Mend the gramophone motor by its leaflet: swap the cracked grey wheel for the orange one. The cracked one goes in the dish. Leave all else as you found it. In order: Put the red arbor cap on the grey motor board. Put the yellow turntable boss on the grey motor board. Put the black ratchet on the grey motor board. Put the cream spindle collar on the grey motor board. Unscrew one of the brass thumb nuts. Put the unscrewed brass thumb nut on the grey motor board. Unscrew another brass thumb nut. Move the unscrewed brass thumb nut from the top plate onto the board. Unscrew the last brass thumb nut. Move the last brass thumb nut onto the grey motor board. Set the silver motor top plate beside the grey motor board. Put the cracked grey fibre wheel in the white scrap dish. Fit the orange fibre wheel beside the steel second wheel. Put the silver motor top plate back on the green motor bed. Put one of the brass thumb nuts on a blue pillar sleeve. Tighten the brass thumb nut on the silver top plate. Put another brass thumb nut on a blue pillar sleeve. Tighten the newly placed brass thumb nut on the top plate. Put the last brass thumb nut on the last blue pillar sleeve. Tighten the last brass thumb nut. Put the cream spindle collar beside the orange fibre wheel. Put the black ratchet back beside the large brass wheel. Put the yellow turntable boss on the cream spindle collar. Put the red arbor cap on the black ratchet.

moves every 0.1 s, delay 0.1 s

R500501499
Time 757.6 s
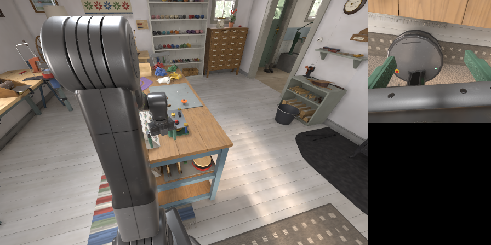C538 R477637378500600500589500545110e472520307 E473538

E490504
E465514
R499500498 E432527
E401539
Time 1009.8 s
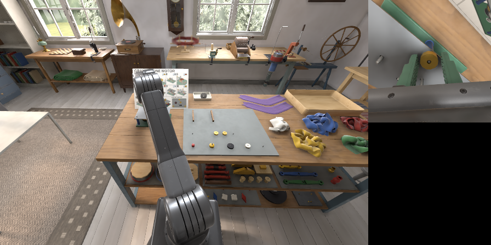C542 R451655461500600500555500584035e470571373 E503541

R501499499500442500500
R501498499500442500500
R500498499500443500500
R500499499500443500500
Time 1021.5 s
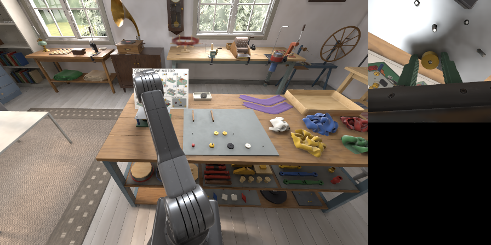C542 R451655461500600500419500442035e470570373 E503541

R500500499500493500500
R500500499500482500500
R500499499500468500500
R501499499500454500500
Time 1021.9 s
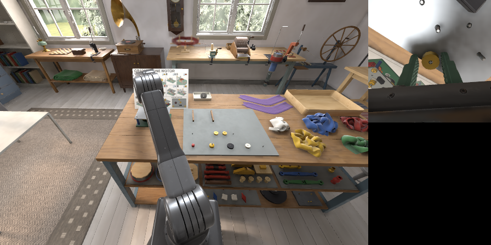C542 R451656461500600500430500428035e470571373 E503541

R501499499500446500500
R501499499500443500500
R501499499500443500500
R501499499500443500500
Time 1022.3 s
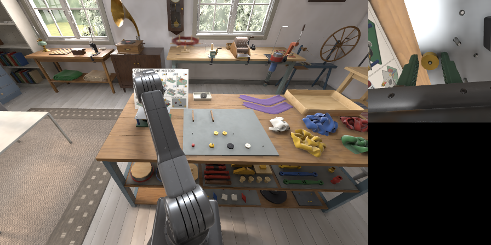C542 R451656461500600500502500400035e470571373 E503541

R501499499500443500500
R501498499500443500500
R501498498500442500500
R501499498500442500500
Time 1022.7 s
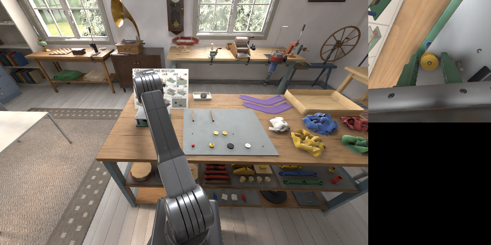C542 R451655461500600500576500435035e470570373 E503541

R500499499500443500500
R500499499500443500500
R501499499500443500500
R501499499500443500500
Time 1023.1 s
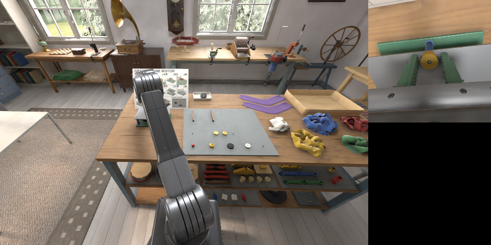C542 R451655461500600500599500515035e470570373 E503541

R501499499500443500500
R501499499500442500500
R501499499500442500500
R501499499500443500500
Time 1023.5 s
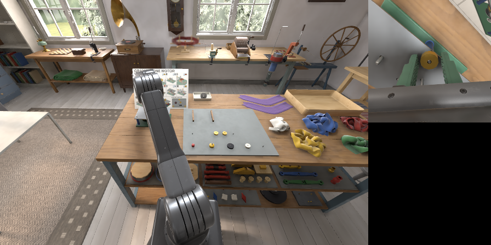C542 R451655461500600500554500584035e470571373 E503541

R501499499500443500500
R501499499500443500500
R501499499500443500500
R501498499500443500500
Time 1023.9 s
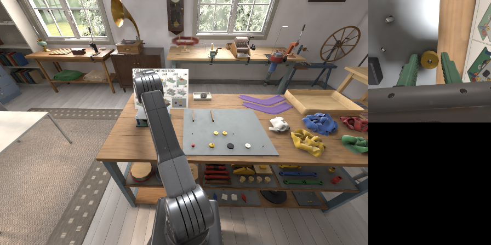C542 R451656461500600500473500596035e470571373 E503541

R501498499501449500500
R501499499501460500500
R500499499500475500465
R500499499500489500500
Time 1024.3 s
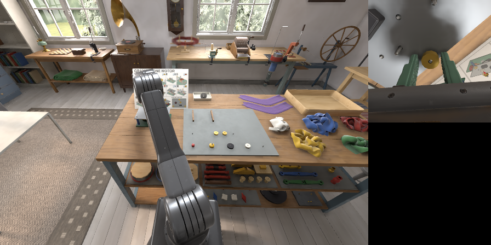C542 R451655461500600500419500558035e469571373 E503541

R501499499
hold
hold
hold
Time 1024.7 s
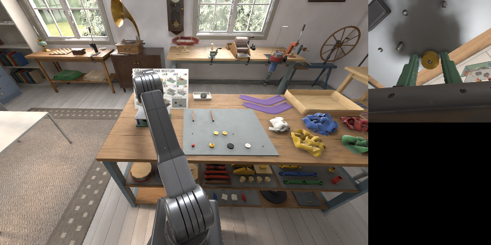C542 R451655461500600500416500554034e469570373 E503541

hold
hold
R501499499500506501500
R501499499500518501500
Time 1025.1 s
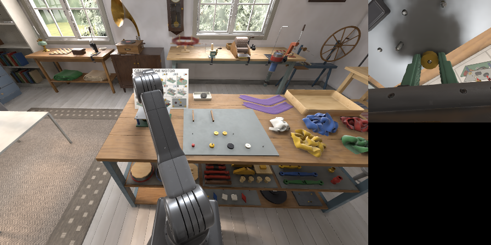C542 R451655461501600500416500555027e470571373 E503541

R501499499500532500500
R501499499500546500500
R501499499500554500500
R502499499500557500500
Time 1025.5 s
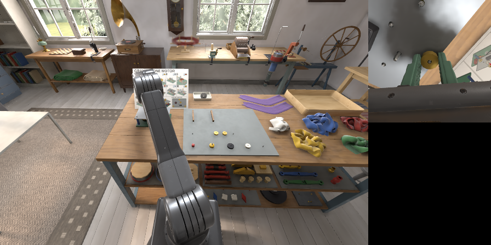C542 R451655461500600500456500590027e470571373 E503541

R502499499500557500500
R501499499500557500500
R501499499500558500500
R501499499500558500500
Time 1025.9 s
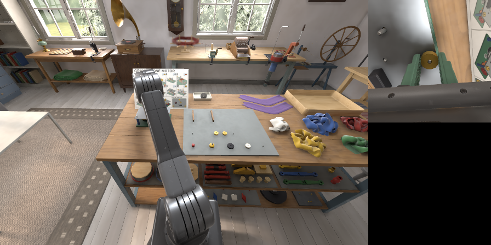C542 R451655461500600500538500592027e470571373 E503541

R501499499500557500500
R502499499500557500500
R502499499500558500500
R502499499500558500500
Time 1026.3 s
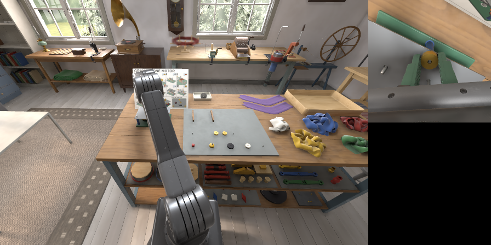C542 R451656461500600500595500532027e470571373 E503541

R502499499500557500500
R502499499500557500500
R502499499500558500500
R502499499500558500500
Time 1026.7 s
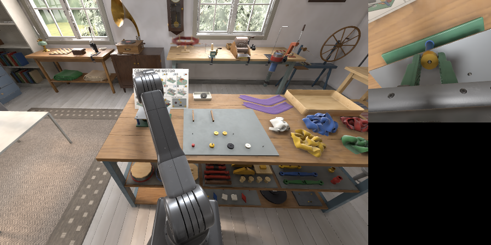C542 R451656461500600500587500450027e470571373 E503541

R502499499500557500500
R502499499500557500500
R502499499500557500500
R502499499500558500500
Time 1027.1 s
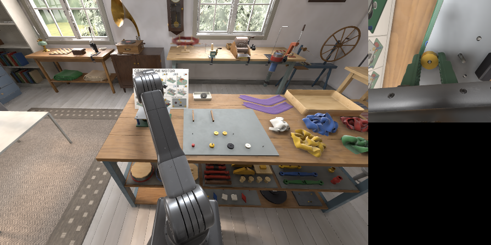C542 R451656461500600500520500402027e470570373 E503541

R502499499500558500500
R502499499500558500500
R502499499500551500500
R502499499500541500500
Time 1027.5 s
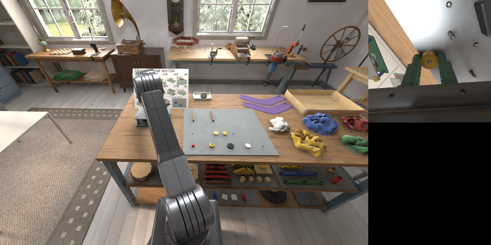C542 R451656461500600500441500419027e470571373 E503541

R501499499500527500500
R501499500500512500500
hold
hold
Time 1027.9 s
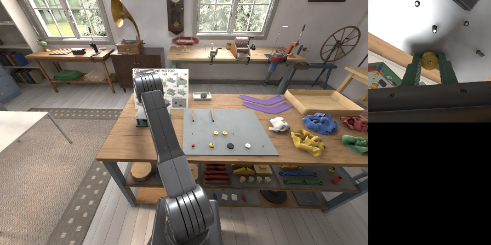C542 R451656461500600500419500441026e470571374 E503541

R501499500500501500516
hold
hold
hold
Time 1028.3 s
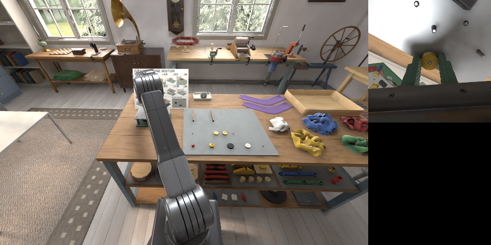C542 R451656461500600499419500442032e470571374 E503541

hold
hold
R501498498
R501491499
R503483498
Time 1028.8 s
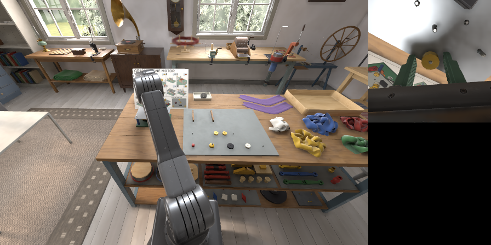C542 R451655461500600499418500442042e470571373 E503541

R515477493
R528476487500497500500
R535482485501482500500
R537491484500467500505
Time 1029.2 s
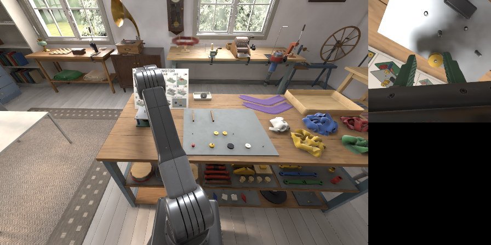C542 R459646457500600500421500438042e476560369 E503541

R543497481500463500500
R550499478500466500500
R553499477500468500497
R553499477500468500500
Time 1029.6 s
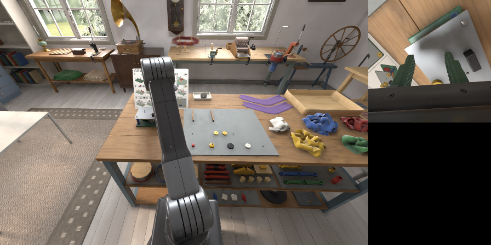C542 R478645449500600500462500407047e486549363 E503541

R553499477500468500500
R552499477499468500500
R552499477499468499500
R553499477500468499500
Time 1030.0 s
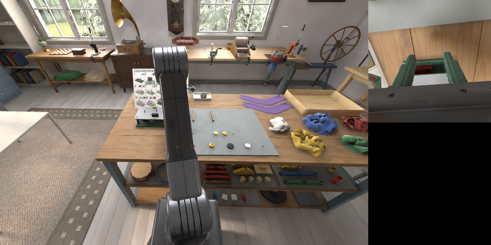C542 R500645440499600500509500400044e497542358 E503541

R553499477500468500500
R552499477500468500500
R552499477500468500500
R552499477500468499500
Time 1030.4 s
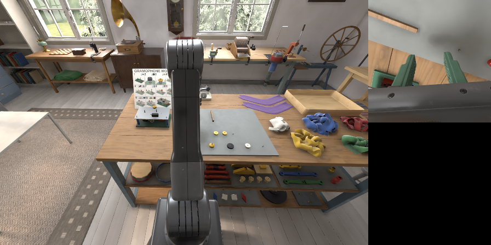C542 R522645430499600500553501415044e507537353 E503541

R552499477500468499500
R552499477500467499500
R552499477500467500500
R550500478500467500500
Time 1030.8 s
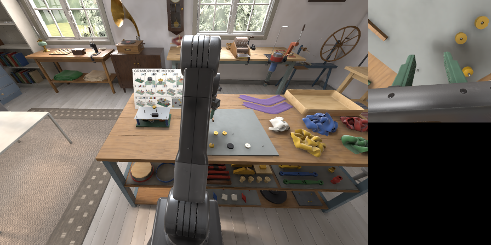C542 R545645421500600500586500450044e518535349 E503541

R544504481500466499500
R537510484500468499500
R529523486499479499500
R523533488
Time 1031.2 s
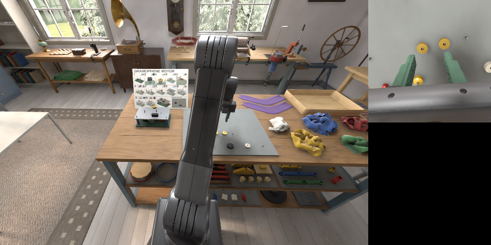C542 R563649413499600500600501494044e526537349 E503541

R514532493
R506521497
R500510499
hold
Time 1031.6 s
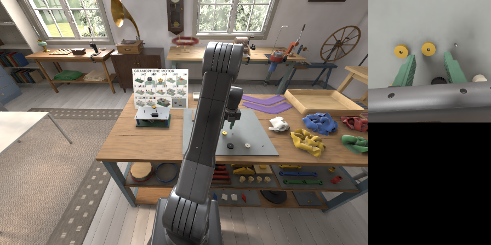C542 R568660411500600499600500497044e529541353 E503541

hold
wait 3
R498499499
hold
R498499499
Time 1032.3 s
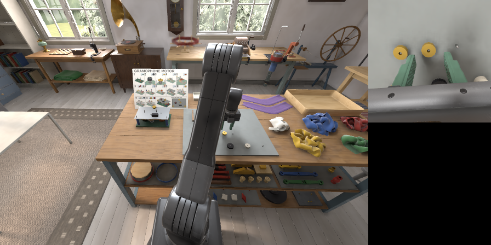C542 R568661411500600499600500497044e529541353 E503541

hold
hold
R499505499
R499511499
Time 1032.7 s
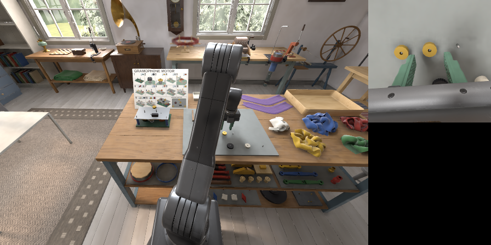C542 R567661411500600500600500497044e529541353 E503541

R499518499
R500522499501500500500
R500519499
R499512499
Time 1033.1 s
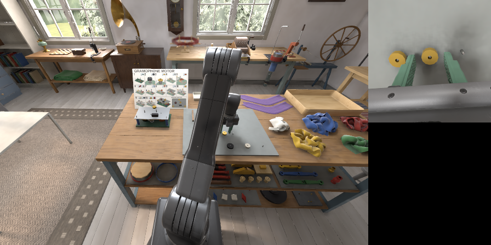C542 R567670411500600500600500497044e531545357 E503541

R499505499
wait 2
R499499499500500500460
R499499499500500500460
R499499500500500500460
hold
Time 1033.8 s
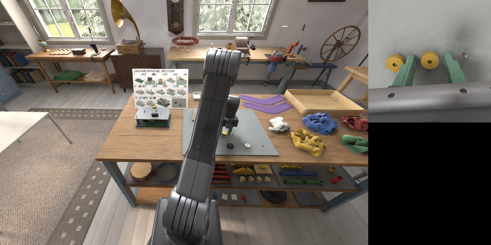C542 R567671411500600500600500497044e531546358 E503541

hold
hold
hold
hold
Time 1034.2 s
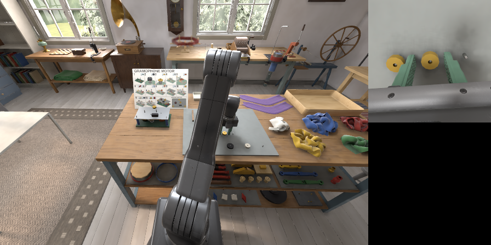C542 R567671411500600500600500497028e531546358 E503541

R499499499500500500472
hold
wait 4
R500493499
R499485499
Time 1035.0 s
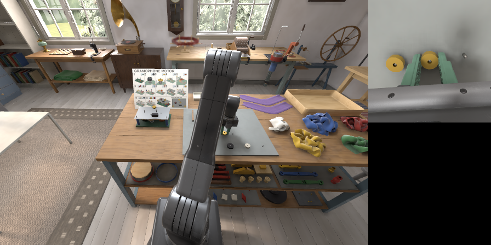C542 R567671411500600500600500497026e531545357 E503541

R498477499
R494471500
R482466502
R469464504
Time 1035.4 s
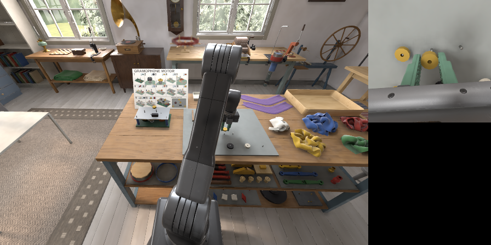C542 R564659412500600500600500497026e527539352 E503541

R459469506
R453475507
R450481507
R450484507500497501500
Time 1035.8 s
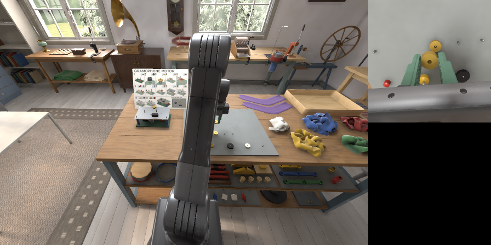C542 R545648415500600500600500497026e516533347 E503541

R455489507500484501500
R461491506500469500500
R464493505500460500500
R465494505500457501500
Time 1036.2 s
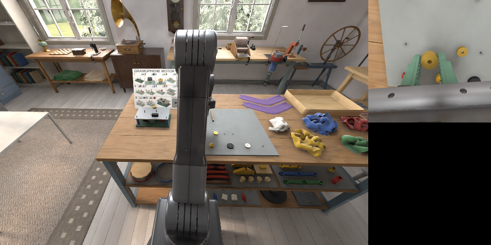C542 R528644418500600500594500535026e508532345 E503541

R464494505500456501500
R462494505500455500500
R459495505501455500500
R458496506500455501500
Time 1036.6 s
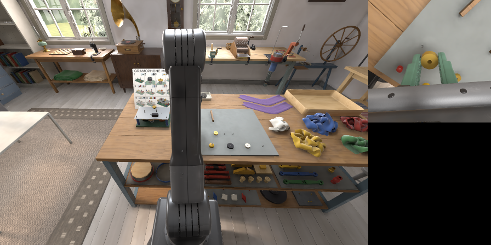C542 R511642420500600500552500585026e501531344 E503541

R457496507500456501500
R455496507500456500500
R453496506500456500500
R451496507500456501500
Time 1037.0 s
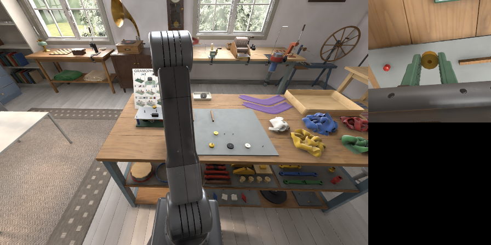C542 R492641424501600499489501599026e492533345 E503541

R450497508500456501500
R449498508501457501500
R448498508501458501500
R447498507500459500500
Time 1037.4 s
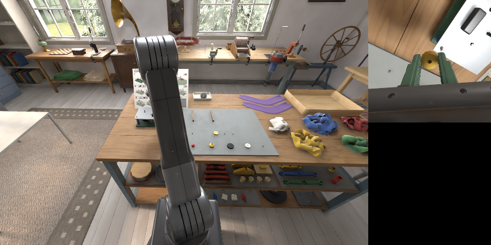C542 R470640427500600500431500573026e483536347 E503541

R447499507500460500500
R447499508500461501500
R448499508500462501500
R448499508500463501500
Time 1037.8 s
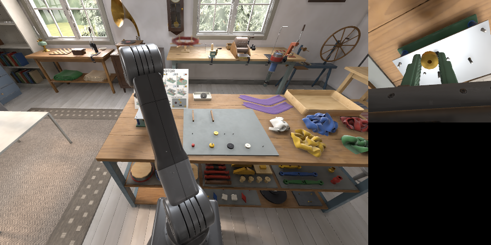C542 R447640431501600499403501523026e471543350 E503541

R450499507501465501500
R454499507501468501500
R466499505500475500500
R479499503500484500500
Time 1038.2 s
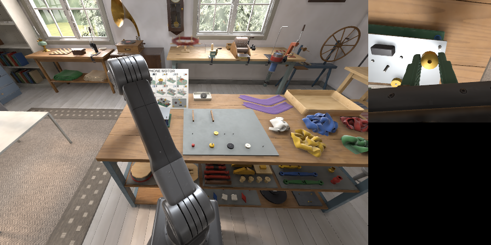C542 R428640434501600500403501477026e462551353 E503541

R491499500500493501500
hold
hold
hold
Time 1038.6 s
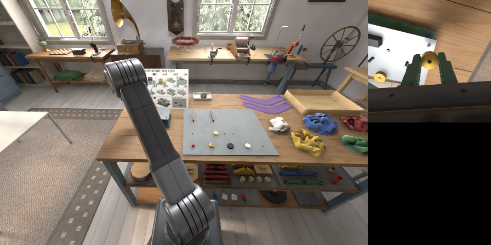C542 R426640435500600500404500471026e460552354 E503541

hold
hold
R502498499
R503498499
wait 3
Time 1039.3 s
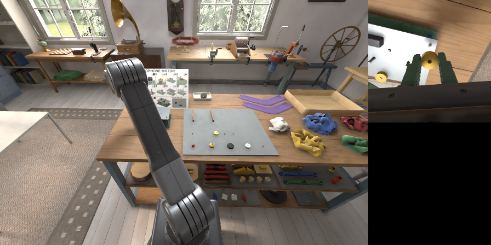C542 R426640435500600500404500471026e461551354 E503541

R501505499
R501513499
R500521499
R500525500
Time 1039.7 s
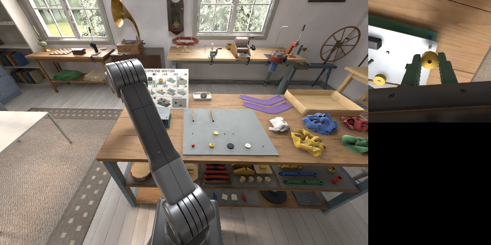C542 R426645435500600500404500471026e460553355 E503541

R501521499
R501513499
R501507499
R501506499
